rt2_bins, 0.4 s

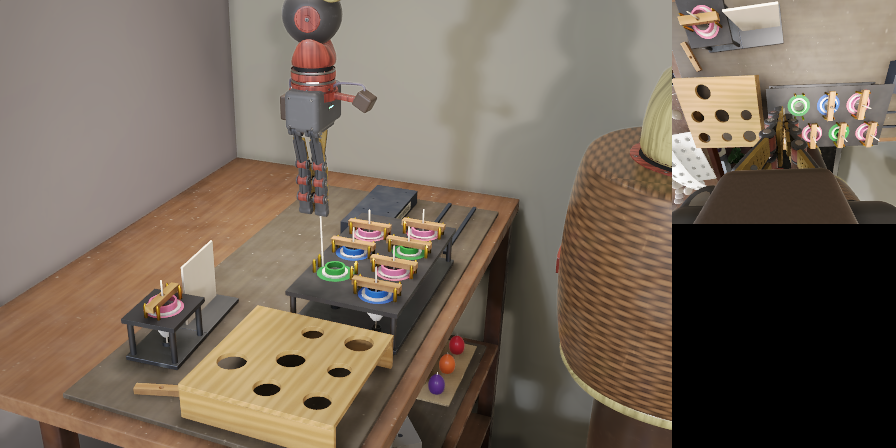R 552 143 216, -1 0 -100, 1 -100 0, 1. Base. Camera 89 1158 687, 36 -84 -41, -92 -39 0

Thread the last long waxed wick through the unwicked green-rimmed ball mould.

0 127 123 126 128 127 126 255 128 128 128
